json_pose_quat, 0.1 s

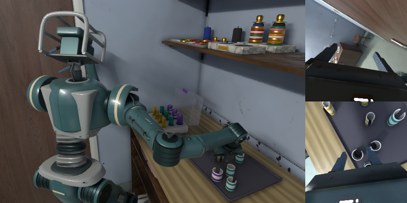R 137 -627 106, 39 19 -90, 43 -90 0, 59. L 243 329 451, -49 75 -44, 45 -22 -87, 110. Base. Camera -659 -573 667, 88 30 -36, 32 -95 1
{"right": {"position": [0.137, -0.627, 0.106], "rotation": [0.050, -0.951, -0.216, -0.217], "gripper": 0.059}, "left": {"position": [0.243, 0.329, 0.451], "rotation": [0.522, -0.775, -0.346, 0.081], "gripper": 0.110}, "base": [0.000, 0.000, 0.000]}

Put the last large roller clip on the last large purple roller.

{"right": {"position": [0.132, -0.629, 0.084], "rotation": [0.049, -0.949, -0.224, -0.216]}, "left": {"position": [0.243, 0.330, 0.451]}}
